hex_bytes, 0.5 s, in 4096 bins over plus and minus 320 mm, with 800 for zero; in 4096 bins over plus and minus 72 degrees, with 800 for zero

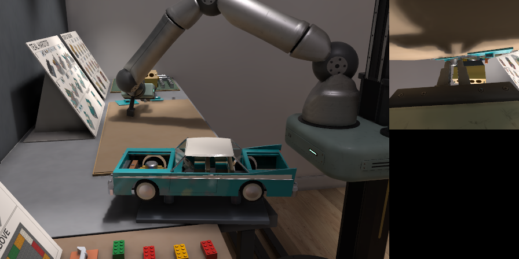R -187 287 1316, 11 45 89, -99 1 12, 12. Base. Camera 323, 0 30 95, 100 0 0

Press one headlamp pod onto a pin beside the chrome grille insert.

8C979554A83E967628FFF800800800
